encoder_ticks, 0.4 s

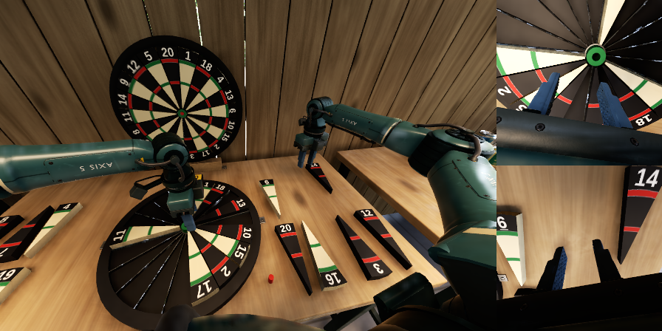R joints 89 57 -86 72 -91 93 11, 528 -417 909, 0 1 -100, 8 -100 -2, 37. L joints 100 17 -102 96 -81 80 159, 432 17 897, 0 -1 -100, 99 -14 0, 52. Torso joints 330. Base. Camera 112 -30 1274, 76 -28 -58, -34 -94 0
3061,2700,1069,2873,1018,3103,2168,37,3184,2246,889,3145,1123,2957,3861,52,330,0,0,2048

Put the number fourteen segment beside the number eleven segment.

3047,2698,1066,2810,1009,3089,2165,54,3200,2390,880,3258,1112,2962,3830,52,330,0,0,2048
